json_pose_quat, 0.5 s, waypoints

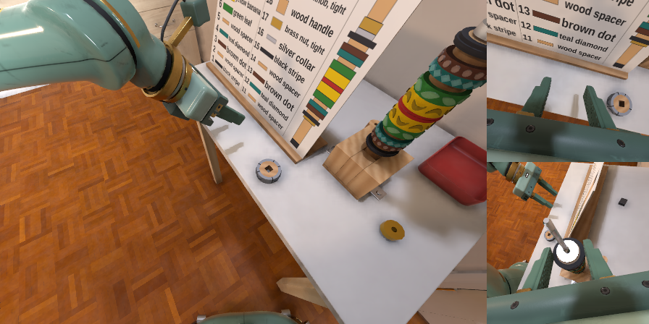R 476 -242 964, 38 60 -71, 84 -54 0, 45. L 580 12 783, 35 -55 -76, -84 -54 0, 48. Base. Camera 306 -3 1030, 53 -2 -85, -5 -100 0
{"right": {"position": [0.476, -0.242, 0.964], "rotation": [0.185, -0.811, -0.443, -0.335], "gripper": 0.045}, "left": {"position": [0.580, 0.012, 0.783], "rotation": [0.167, 0.823, -0.451, 0.303], "gripper": 0.048}, "base": [0.000, 0.000, 0.000]}

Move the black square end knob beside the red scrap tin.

{"right": {"position": [0.522, -0.294, 0.961], "rotation": [0.142, -0.854, -0.395, -0.308]}}
